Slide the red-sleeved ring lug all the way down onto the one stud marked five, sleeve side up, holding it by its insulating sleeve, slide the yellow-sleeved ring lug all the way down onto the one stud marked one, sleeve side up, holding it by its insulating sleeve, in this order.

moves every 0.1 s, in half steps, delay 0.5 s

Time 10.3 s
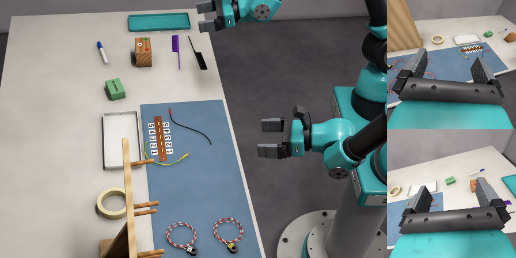C546 R512762634402519496495500600094 L553767504404521516519512597094

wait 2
R498502499503500499500
R497502498506498499500
R496504495506496499500
R494504494508496498500
R493506493514494497500
R492508490517492496500
R488508488518492497500
R487510487521490496500
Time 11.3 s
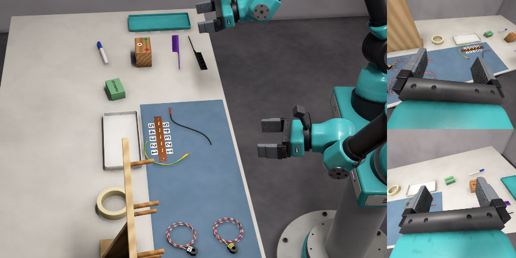C546 R512763634402520495494498600094 L553767504404521516519512597094

R488512485524488496500
R486514484526486495500
R484514481528484496500
R484514481531482496500
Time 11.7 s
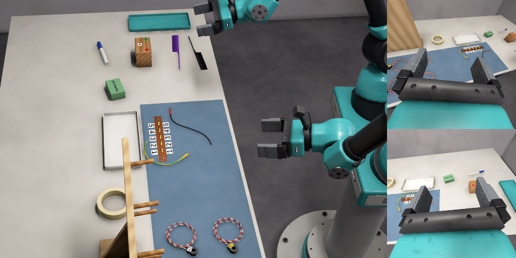C546 R510764632403523492489487599094 L553767504404521516519512597094

R484516481534480495500
R482518480535480496500
R483520478535478496500
R483518478538476495500
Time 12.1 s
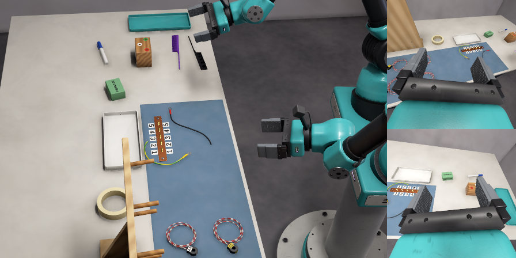C546 R507767628405528488479469593094 L553767504404521516519512597094

R484520476540474496500
R482522475542470497500
R484522476542468497500
R482522475543466498500
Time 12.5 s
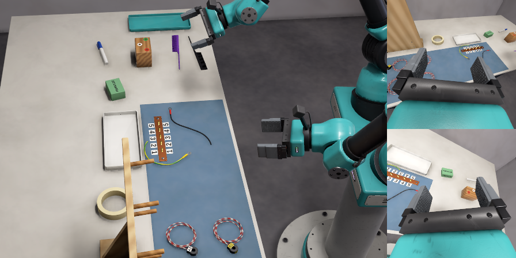C546 R503771624408535482465448578094 L553767504404521516519512597094

R485524474544464501500
R487524476544464501500
R487524476544462501500
R487524476544460501500
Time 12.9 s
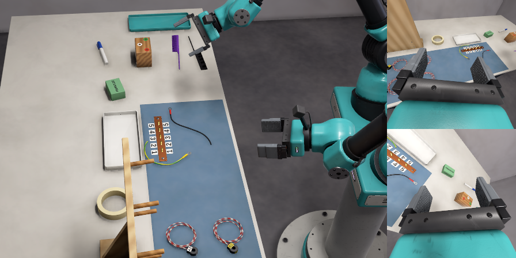C546 R499775618414544476450429549094 L553767504404521516519512597094

R487524476544458501500
R489526477543456503500
R490526478543452503500
R493526477543452503500
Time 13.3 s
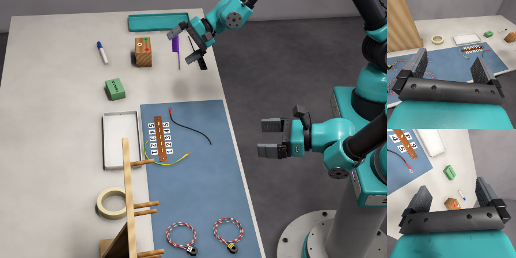C546 R496781613421553470442419508094 L553767504404521516519512597094

R492522479542450505500
R494524480539450505500
R495522481536448506500
R495524481535448505500
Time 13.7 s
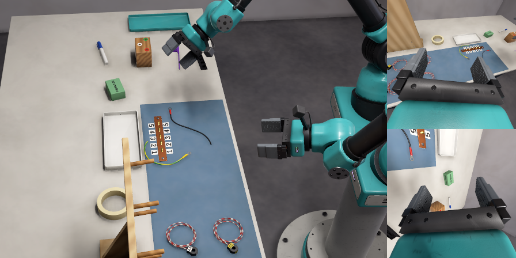C546 R493786608431563465449423462094 L553767504404521516519512597094

R496524483535446505500
R498522485533446504500
R498520487530446504500
R498520487529448506500
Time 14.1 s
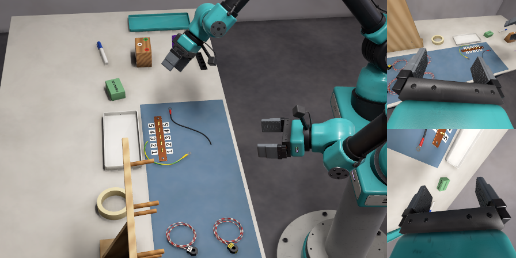C546 R491792603443573462473440425094 L553767504404521516519512597094

R500520488527448505500
R502518489526446504500
R501516491523448505500
R501514491521450504500
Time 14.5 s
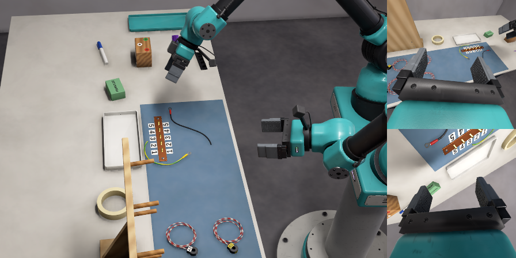C546 R491796599456581461510462408094 L553767504404521516519512597094

R502516492520450503500
R501514494518452502500
R503512495515454502500
R503512495513456501500
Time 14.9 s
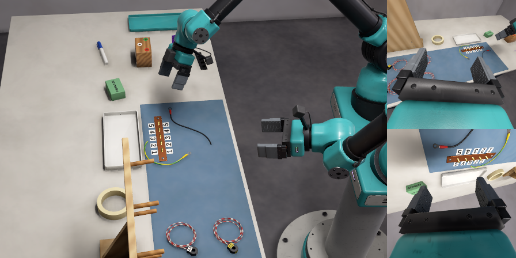C546 R491801597468587463548481414094 L553767504404521516519512597094

R502510497512458500500
R502510497512460500500
R501510498509462501500
R503508499507464500500
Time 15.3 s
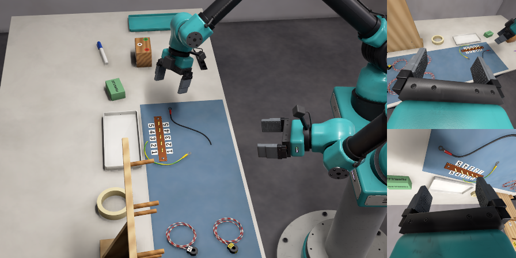C546 R491804595479592466577494436094 L553767504404521516519512597094

R503506499507468500500
R504506498507472500500
R503506499506472499500
R501504498504474500500
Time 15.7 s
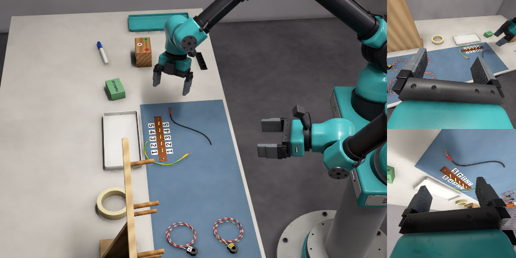C546 R492806594489595470593499464094 L553767504404521516519512597094

R503504499503480499500
R503504499503484499500
R500504500503486499500
R501502498503488499500
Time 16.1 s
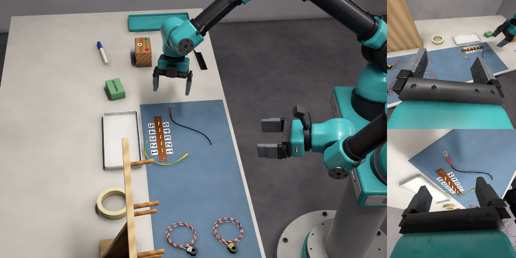C546 R493808594496596473599500487094 L553767504404521516519512597094

R500500500500492500500
R500500500500494500500
hold
hold
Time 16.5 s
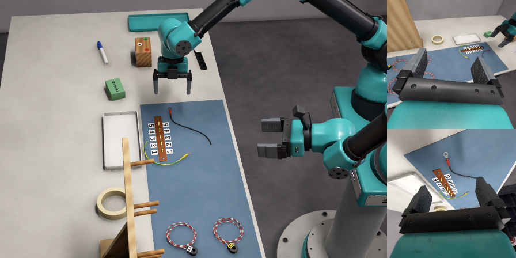C546 R493808594500597475600500503094 L553767504404521516519512597094

hold
R501514498500500500460
R501530494500500500460
R500542493500500500460
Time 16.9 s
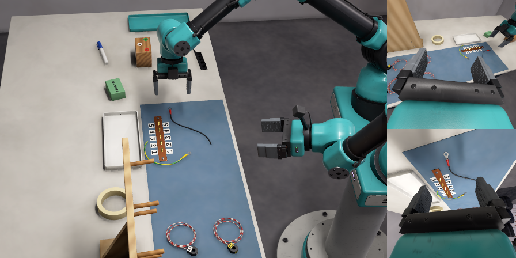C546 R493809594502597476600500509094 L553767504404521516519512597094

R501546494500500500460
R502548492500500500460
R501544491500500500460
R500540493500500500466
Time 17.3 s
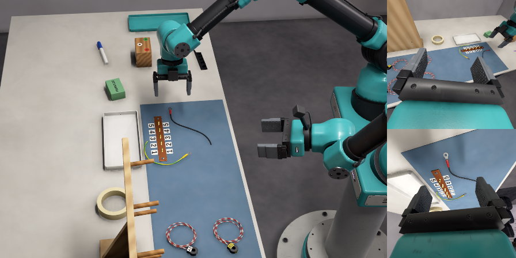C546 R493811593502597476600500509090 L553767504404521516519512597094

R500530496
R501516498
hold
R500500500
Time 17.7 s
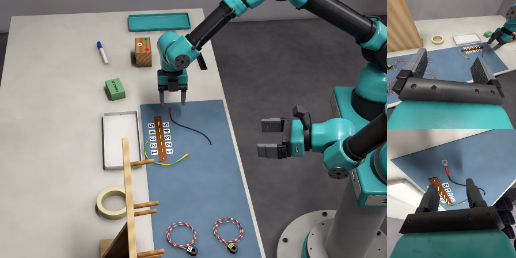C546 R493821592502597476600500509054 L553767504404521516519512597094

hold
hold
hold
R498502499
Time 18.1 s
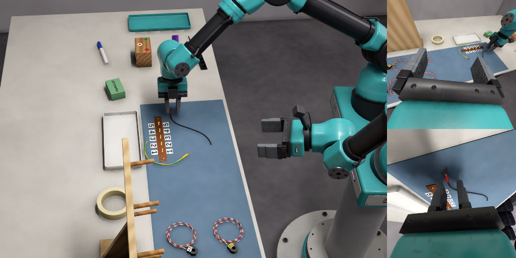C546 R493826591502597476600500509024 L553767504404521516519512597094

R496506500
R494508501
R494508501
R496508500
R496510500
R497510501
R500512500
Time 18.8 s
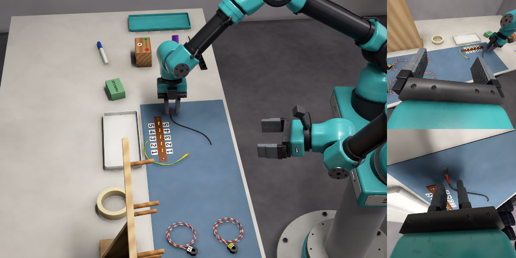C546 R493827591502597476600500509024 L553767504404521516519512597094

R500510500
R500510500
R500508500
R500500500
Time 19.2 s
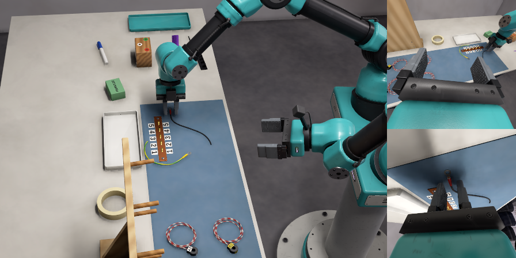C546 R492829591502597476600500509024 L553767504404521516519512597094

hold
hold
hold
hold
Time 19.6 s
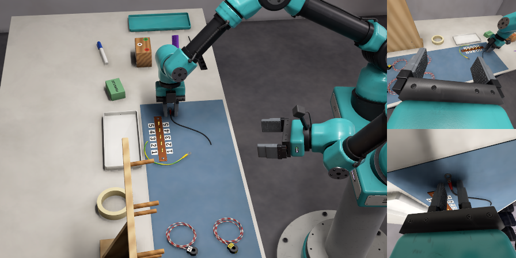C546 R492831591502597476600500509024 L553767504404521516519512597094

hold
R500500500500500500476
hold
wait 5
R503488499500498500500
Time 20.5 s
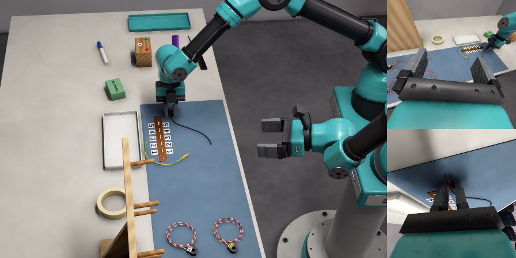C546 R492831591502597476600500509013 L553767504404521516519512597094

R503470499500496500500
R507446500500492500500
R513428498500486500500
R518408497500480500500
R521400496499476497500
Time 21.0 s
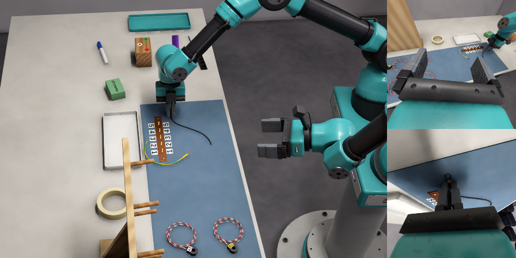C546 R492831591502597476600500509005 L553767504404521516519512597094

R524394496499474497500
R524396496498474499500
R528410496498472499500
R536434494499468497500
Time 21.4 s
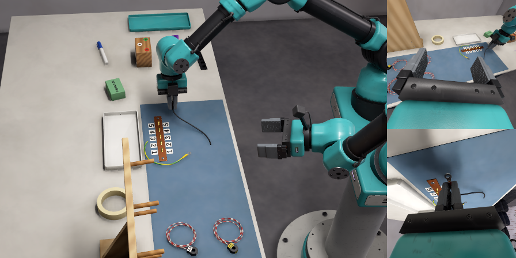C546 R494820591503597476599500515005 L553767504404521516519512597094

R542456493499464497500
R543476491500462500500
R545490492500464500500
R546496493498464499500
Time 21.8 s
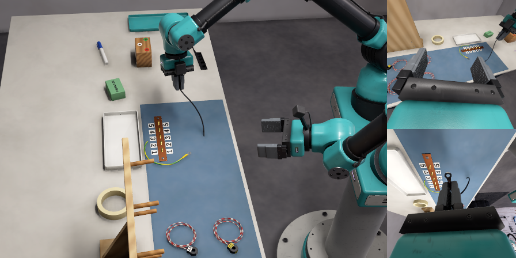C546 R499797590508597477594500534005 L553767504404521516519512597094

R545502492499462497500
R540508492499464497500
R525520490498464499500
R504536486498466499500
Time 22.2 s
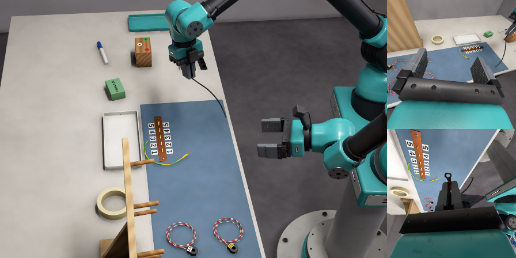C546 R507787588515597480582500557005 L553767504404521516519512597094

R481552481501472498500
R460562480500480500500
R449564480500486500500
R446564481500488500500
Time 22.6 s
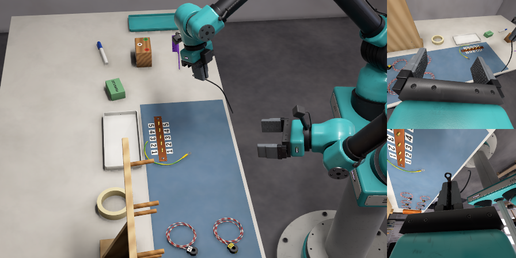C546 R517787586521597484563500578005 L553767504404521516519512597094

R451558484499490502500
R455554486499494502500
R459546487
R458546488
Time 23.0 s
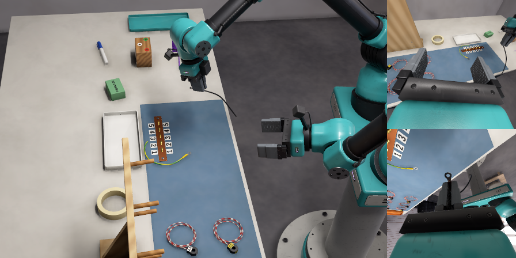C546 R514797583524596488545500589005 L553767504404521516519512597094

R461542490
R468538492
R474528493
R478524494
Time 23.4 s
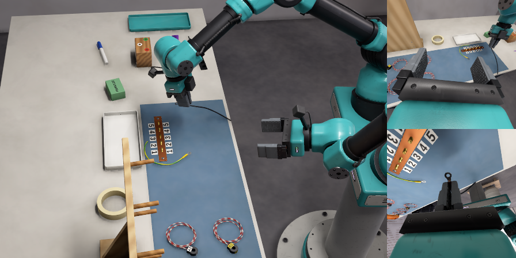C546 R503810579525596490538500593005 L553767504404521516519512597094

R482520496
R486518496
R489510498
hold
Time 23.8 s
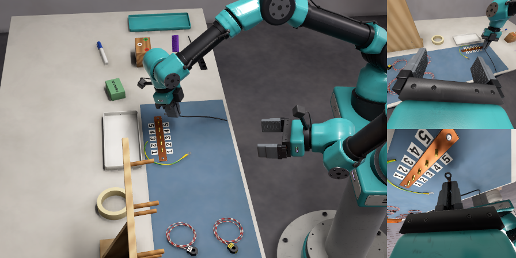C546 R495819577525596490538500593005 L553767504404521516519512597094

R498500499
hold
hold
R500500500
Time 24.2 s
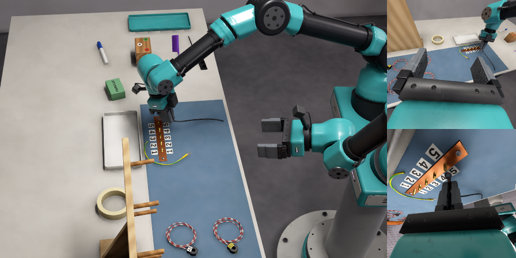C546 R490824576525596490538500593005 L553767504404521516519512597094

R500500500502500504500
R498500499504500509500
R499502497504500509500
R501504498502500508500
R500506500501500506500
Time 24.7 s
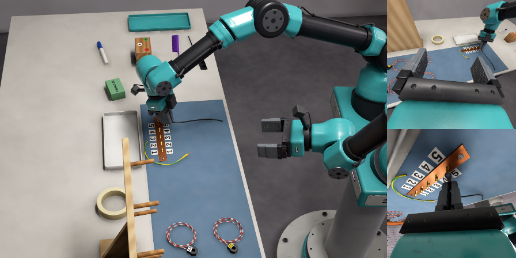C546 R490825576524596490538500593005 L553767504404521516519512597094

R500506500
R500510500
R499508502
R499506502
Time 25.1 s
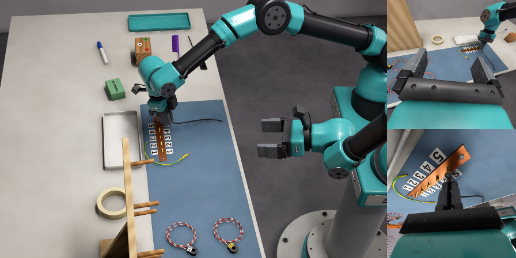C546 R490825575519598492538500592005 L553767504404521516519512597094

hold
hold
hold
R500498500
